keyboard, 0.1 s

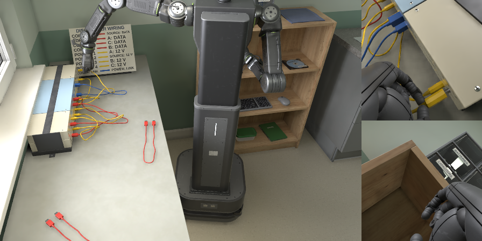R 328 847 1747, -21 49 85, -37 -84 40, 13, tips 14 21 90, 14 57 91, 6 37 62, -9 34 55, -18 32 51. L -544 905 1612, -33 88 34, -19 -41 89, 0, tips 14 -32 90, 16 -45 91, 5 -38 53, -9 -35 47, -18 -35 43. Base. Camera 1783, 0 62 79, 100 -1 0

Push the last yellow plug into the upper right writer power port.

L> a2
